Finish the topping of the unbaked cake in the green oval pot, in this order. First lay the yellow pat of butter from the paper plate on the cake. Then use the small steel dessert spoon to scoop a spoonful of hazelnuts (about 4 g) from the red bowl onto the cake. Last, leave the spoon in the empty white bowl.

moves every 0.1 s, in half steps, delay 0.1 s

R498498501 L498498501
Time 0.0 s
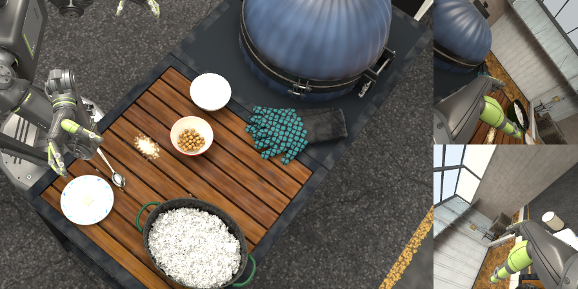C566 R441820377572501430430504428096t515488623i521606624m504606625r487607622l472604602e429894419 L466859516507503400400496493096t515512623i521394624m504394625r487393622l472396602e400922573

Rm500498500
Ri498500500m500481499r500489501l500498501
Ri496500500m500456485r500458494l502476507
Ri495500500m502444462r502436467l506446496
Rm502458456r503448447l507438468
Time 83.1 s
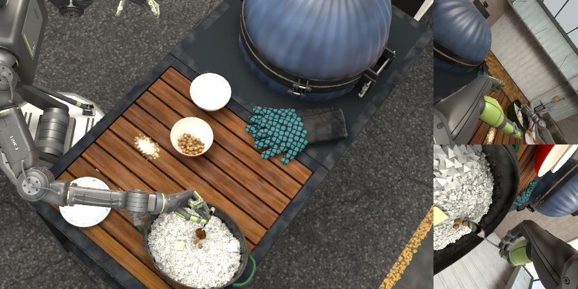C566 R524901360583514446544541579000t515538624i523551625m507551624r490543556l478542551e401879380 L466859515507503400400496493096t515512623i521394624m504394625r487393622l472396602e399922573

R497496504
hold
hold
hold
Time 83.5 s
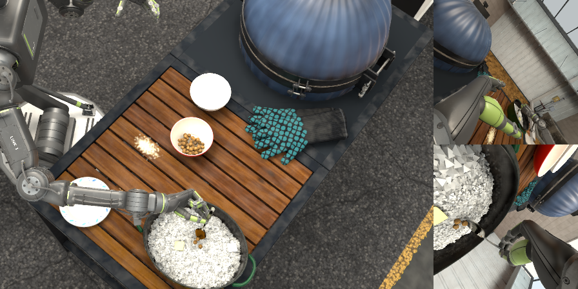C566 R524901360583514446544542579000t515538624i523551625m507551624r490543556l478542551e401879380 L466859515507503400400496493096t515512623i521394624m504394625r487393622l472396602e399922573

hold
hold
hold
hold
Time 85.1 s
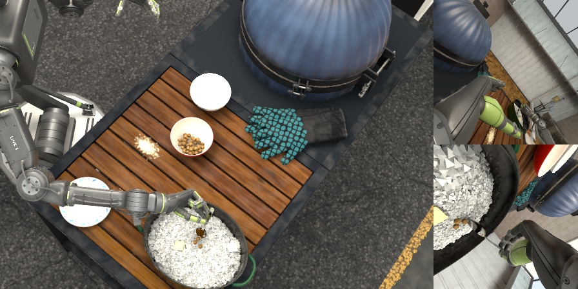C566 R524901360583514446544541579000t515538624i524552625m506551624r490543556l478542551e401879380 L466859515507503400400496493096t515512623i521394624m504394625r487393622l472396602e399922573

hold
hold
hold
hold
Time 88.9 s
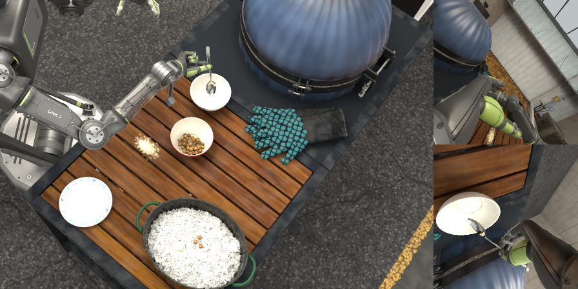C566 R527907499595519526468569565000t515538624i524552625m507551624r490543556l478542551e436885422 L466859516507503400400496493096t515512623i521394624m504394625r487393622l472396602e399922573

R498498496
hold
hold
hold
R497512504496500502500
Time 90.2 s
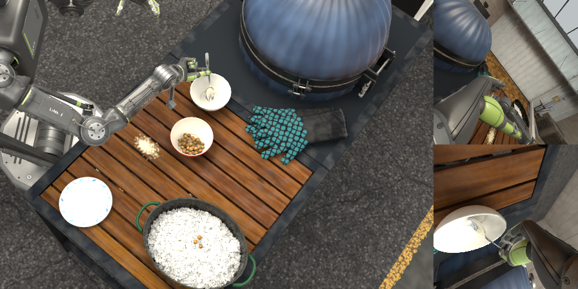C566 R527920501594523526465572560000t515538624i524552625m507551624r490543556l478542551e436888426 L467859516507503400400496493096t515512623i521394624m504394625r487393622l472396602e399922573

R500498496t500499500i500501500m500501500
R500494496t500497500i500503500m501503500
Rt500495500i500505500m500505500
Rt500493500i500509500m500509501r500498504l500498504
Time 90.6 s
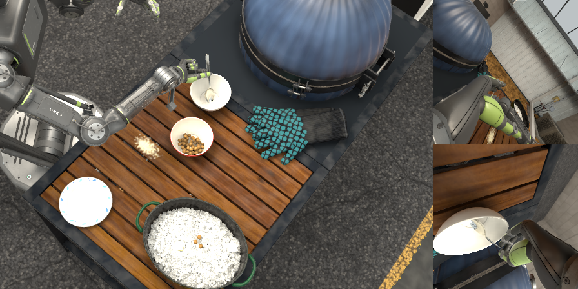C566 R528921500594523526465572560002t516536624i524554625m507552624r490543556l478542551e436888426 L466859516507503400400496493096t515512623i521394624m504394625r487393622l472396602e399922573

Rt500496500i500507500l500499503
Rm500505501r500498507l501498506
Rr500500504l501500503
Rm500501500r500500504l500500503
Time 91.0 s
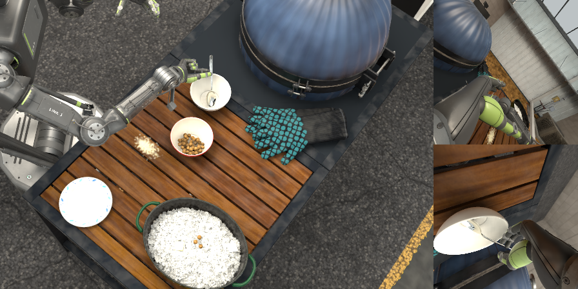C566 R528921500594523526465572560016t515531624i524562625m507561625r490541560l478540555e436888426 L466859516507503400400496493096t515512623i521394624m504394625r487393622l472396602e399922573

R497498504l500500502
R493496517r500500502
R489496528r500500502
R489494535l501500501
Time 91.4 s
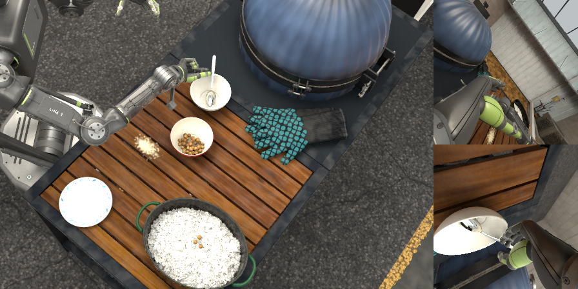C566 R527921502594523526465572560016t515531624i524562625m507562625r490541564l478540558e436888427 L467859516507503400400496493096t515512623i521394624m504394625r487393622l472396602e399922573

R488494538r500499501
R488494538r500499501
R489496535l500499501
R489496535
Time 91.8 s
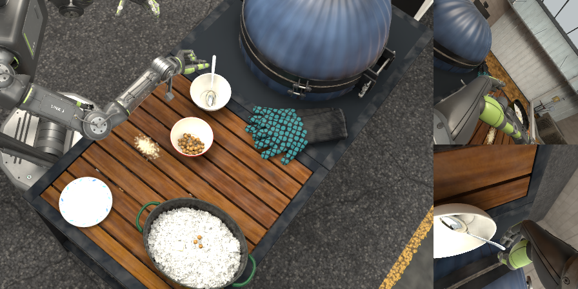C566 R525920510594523526465572560016t515531624i524562625m507562625r490540566l479540559e437889432 L466859516507503400400496493096t515512623i521394624m504394625r487393622l472396602e399922573

R488496538
R488498538
R487498536
R489500535
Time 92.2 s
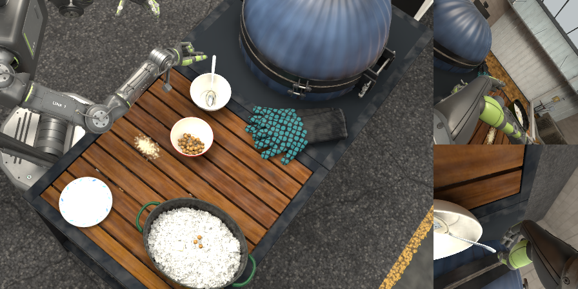C566 R523920518594523526465572560016t515531624i524562625m507562625r490540566l478539560e437889438 L466859516507503400400496493096t515512623i521394624m504394625r487393622l472396602e399922573

R486498534
R481488530
R472474521
R463456503
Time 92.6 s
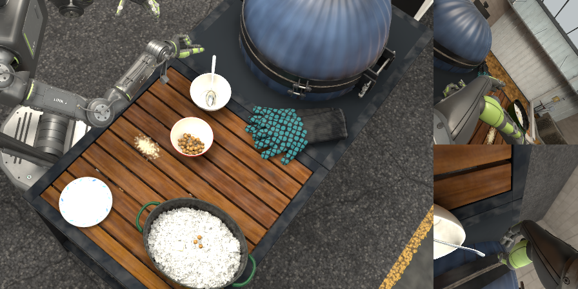C566 R520920526594523526465572560016t515531624i524562625m507562625r490540566l478539560e438890443 L467859516507502400400495493096t515512623i521394624m504394625r487393622l472396602e399922573

R453442483t500491500i500510500m500510500
R445432472t500488500i500512500m500512500
R443436468
R455448473
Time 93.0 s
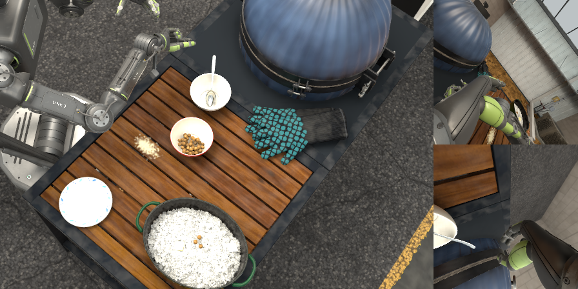C566 R510909524594523527465572560030t515524624i524569625m507569625r490540566l478539560e437889436 L466859516507502400400496493096t515512623i521394624m504394625r487393622l472396602e399922573

R470464481500502500500
R485482492
hold
hold
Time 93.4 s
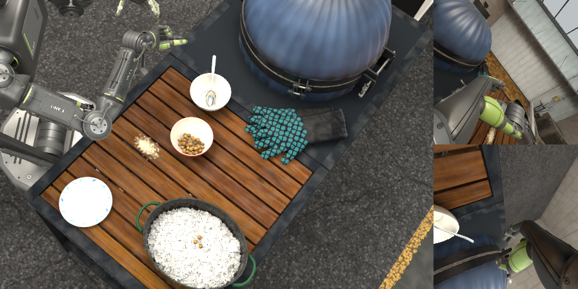C566 R504901520594523526465572560040t515519624i524574625m507574625r490540566l478539560e437888431 L466859516507502400400496493096t515512623i521394624m504394625r487393622l472396602e399922573

hold
hold
hold
hold
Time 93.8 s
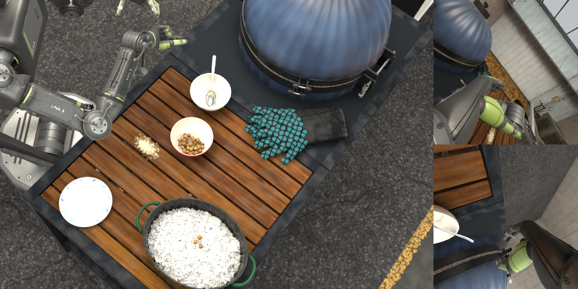C566 R504901520594523526465572560040t515519624i524574625m507574625r490540566l478539560e437888431 L467859516507502400400495493096t515512623i521394624m504394625r487393622l472396602e399922573

hold
hold
hold
hold
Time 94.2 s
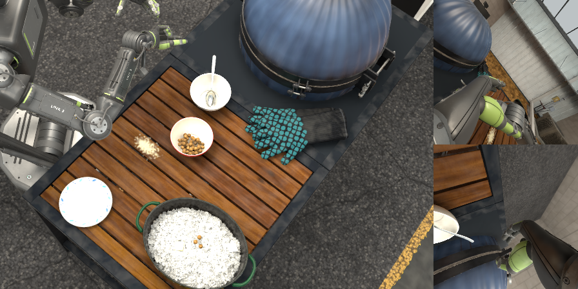C566 R504901521594523526465572560040t515519624i524574625m507574625r490540566l478539560e437888431 L466859516507503400400496493096t515512623i521394624m504394625r487393622l472396602e399922573

done
